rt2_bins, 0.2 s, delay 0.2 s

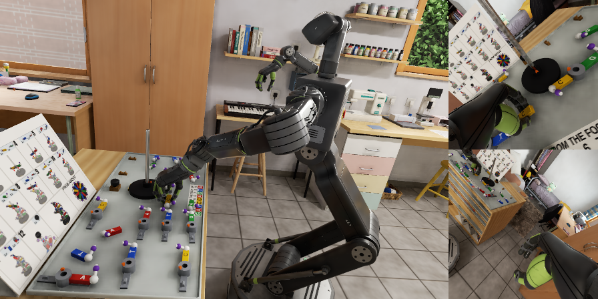R 358 -333 308, 0 0 -100, 71 70 0, 32, tips 15 23 124, 24 70 126, 6 70 125, -10 40 66, -21 39 60. L 358 491 30, 1 -1 -100, -87 -49 0, 11, tips 14 -33 124, 24 -58 125, 6 -59 125, -10 -42 56, -22 -42 51. Base. Camera -123 1149 547, 39 -84 -37, -88 -45 11

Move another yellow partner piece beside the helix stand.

0 128 128 128 128 128 128 170 128 128 128 128 128 128 128 128 128 128 128 128 128 128 128 128 128 125 128 128 128 255 128 128 128 128 128 128 128 128 128 128 128 128 128 128 128 128 128 128
